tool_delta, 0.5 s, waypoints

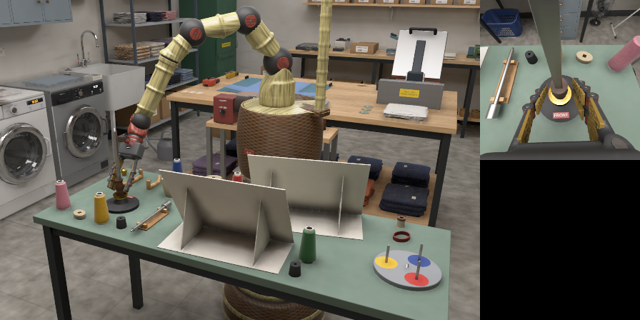R -464 718 1627, -22 77 -59, -93 1 36, 56. Base. Camera 805, 0 35 94, 100 -1 0

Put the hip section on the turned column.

R498489426500500499540
